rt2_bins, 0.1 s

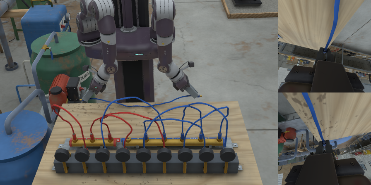R 319 -189 69, 7 -63 -77, 100 4 5, 11. L 293 348 70, 0 64 -77, -99 -8 -6, 12. Base. Camera 1736 240 1084, -82 -9 -57, -8 100 -5

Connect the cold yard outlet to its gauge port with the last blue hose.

0 128 128 128 129 128 127 254 128 128 128 128 128 128 255 128 128 128
